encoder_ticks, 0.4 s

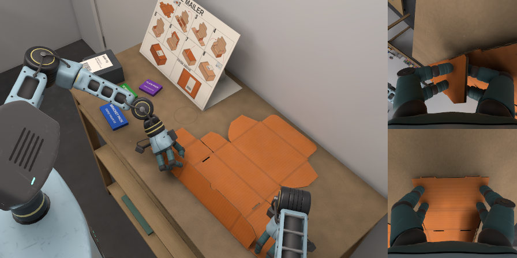R joints 80 49 -88 88 -96 84 36, 519 -254 15, 0 0 -100, -100 -5 0, 99, tips 19 -58 131, 19 57 131, -19 57 131, -19 -57 131. L joints 94 57 -118 108 -49 34 69, 441 93 27, 4 -73 -69, 67 53 -52, 3, tips 19 13 107, 19 -6 106, -19 -13 109, -19 7 107. Torso joints 675. Base. Camera 83 -454 1018, 39 50 -77, 79 -61 0
2961,2606,1041,3046,957,3003,2459,99,19,-58,131,19,57,131,-19,57,131,-19,-57,131,3119,2699,708,3282,1491,2441,2833,3,19,13,107,19,-6,106,-19,-13,109,-19,7,107,675,0,0,2048

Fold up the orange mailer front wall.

2950,2603,1033,3044,945,2987,2457,97,19,-58,131,19,55,132,-19,54,132,-19,-54,132,3185,2662,634,3252,1525,2444,3146,2,19,12,107,19,-7,107,-19,-9,107,-19,7,107,674,0,0,2048
